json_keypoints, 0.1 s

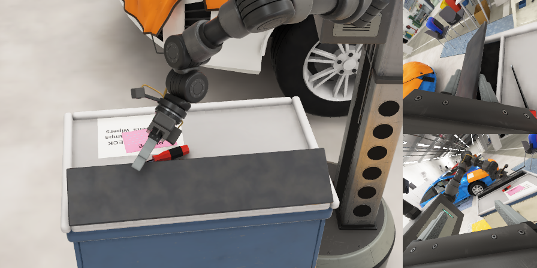R 426 -94 1314, -32 93 -17, 89 24 -39, 110. L 578 594 1028, 50 65 -58, 10 -70 -70, 41. Camera 450 1644 2059, -1 -75 -67, -100 -1 2
{"right": {"points": [464.6, -206.0, 1333.9, 368.3, -109.4, 1338.7, 484.3, -78.8, 1288.5]}, "left": {"points": [518.2, 516.3, 1097.4, 581.2, 572.5, 1007.0, 575.3, 615.1, 1049.6]}}

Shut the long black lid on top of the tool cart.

{"right": {"points": [463.4, -204.1, 1334.5, 367.2, -107.4, 1339.1, 483.2, -76.9, 1289.0]}, "left": {"points": [518.3, 510.9, 1077.1, 582.3, 560.9, 983.7, 575.9, 606.2, 1023.2]}}
